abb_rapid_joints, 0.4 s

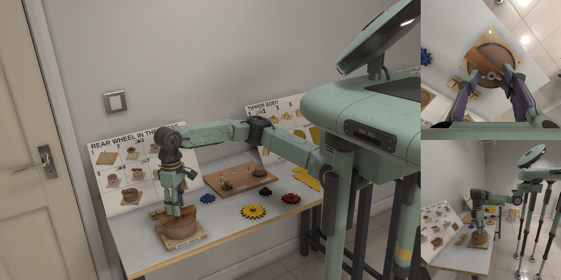R joints -9 98 -79 94 -81 100 -121, 514 443 114, 0 0 -100, -72 69 0, 47. Torso joints 617. Base. Camera -441 673 743, 86 -33 -38, -39 -92 -8
MoveAbsJ [-9.4,97.7,-79.1,93.9,-81.4,100.2,-121.3], vmax, fine, tool0;
g_MoveTo 47.2;
Set_torso [617.5];
Set_base [0.0,0.0,0.0];

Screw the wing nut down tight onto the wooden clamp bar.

MoveAbsJ [-9.7,96.3,-77.8,93.9,-82.7,101.6,-164.1], vmax, fine, tool0;
g_MoveTo 9.3;
Set_base [-0.1,0.1,0.0];
